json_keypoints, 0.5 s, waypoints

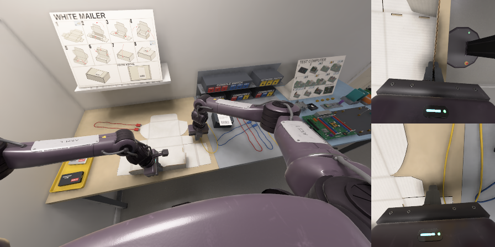R 514 -178 17, 0 0 -100, -9 -100 0, 0. L 365 62 46, -2 -26 -97, -100 9 -1, 3. Base. Camera 130 -17 688, 60 -14 -79, -22 -98 0
{"right": {"points": [514.6, -177.6, 136.6, 515.4, -167.5, 16.6, 513.5, -187.5, 16.6]}, "left": {"points": [366.8, 93.2, 161.4, 353.4, 63.1, 45.4, 376.2, 61.0, 45.6]}, "base": [0.0, 0.0, 0.000]}

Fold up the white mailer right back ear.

{"right": {"points": [516.5, -161.6, 131.2, 517.4, -149.8, 11.2, 515.2, -173.1, 11.2]}, "left": {"points": [367.4, 93.1, 159.8, 352.3, 63.1, 43.9, 377.2, 60.8, 44.0]}, "base": [-0.1, 0.0, 0.000]}
